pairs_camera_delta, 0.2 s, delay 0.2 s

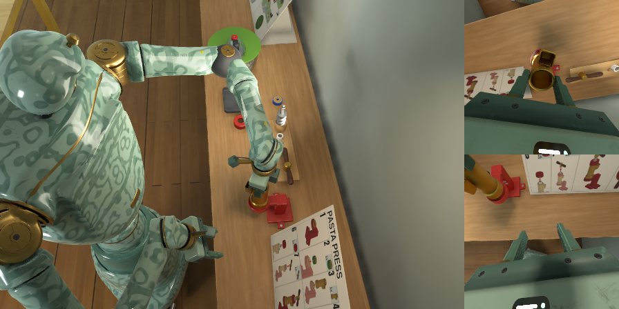R -48 256 1041, 56 31 77, 24 83 -51, 60. L 88 97 1099, 1 52 86, 36 -80 48, 48. Camera 1198, -1 -52 -85

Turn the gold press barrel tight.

R: position x=+0 y=+0 z=+0 | L: position x=+0 y=+0 z=+0 rotation rx=+0.3 ry=+24.9 rz=+41.0 grip=-10
